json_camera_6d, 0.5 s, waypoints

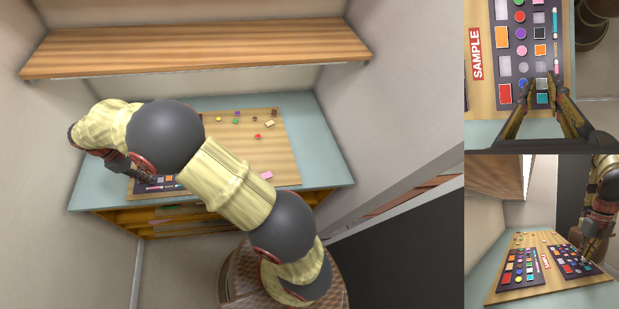R -330 83 797, 28 49 82, 10 84 -54, 24. Camera 780, 1 -55 -84
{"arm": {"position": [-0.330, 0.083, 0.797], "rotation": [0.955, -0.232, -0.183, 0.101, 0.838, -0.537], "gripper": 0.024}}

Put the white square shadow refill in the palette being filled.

{"arm": {"position": [-0.329, 0.088, 0.806], "rotation": [0.954, -0.238, -0.182, 0.106, 0.837, -0.537], "gripper": 0.016}}
